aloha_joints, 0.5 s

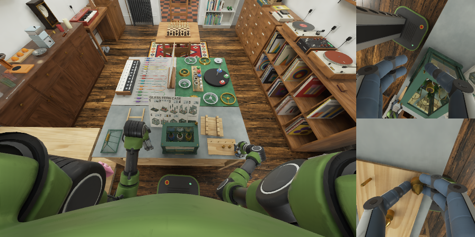R joints 48 -4 81 41 -66 100, 375 -452 28, 0 1 -100, -95 -32 0, 13, tips 0 -15 145, 12 15 146, -12 15 147. L joints -5 -18 141 -8 -100 -155, 320 188 289, -24 -16 -96, 89 35 -28, 30, tips 0 25 146, 12 -23 146, -12 -23 147. Torso joints 816. Base. Camera 99 3 986, 51 3 -86, 5 -100 0
[-0.095, -0.311, 2.454, -0.142, -1.744, -2.697, 0.24, 0.000, 0.025, 0.146, 0.012, -0.023, 0.146, -0.012, -0.023, 0.147, 0.842, -0.062, 1.418, 0.708, -1.149, 1.748, 0.11, 0.000, -0.015, 0.145, 0.012, 0.015, 0.146, -0.012, 0.015, 0.147, 0.816, 0.000, 0.000, 0.000]

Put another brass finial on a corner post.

[-0.094, -0.311, 2.454, -0.142, -1.744, -2.697, 0.24, 0.000, 0.025, 0.146, 0.012, -0.022, 0.146, -0.012, -0.024, 0.147, 0.766, -0.131, 1.733, 0.659, -1.365, 1.883, 0.00, 0.000, -0.011, 0.144, 0.012, 0.011, 0.145, -0.012, 0.010, 0.145, 0.816, 0.000, 0.000, 0.000]
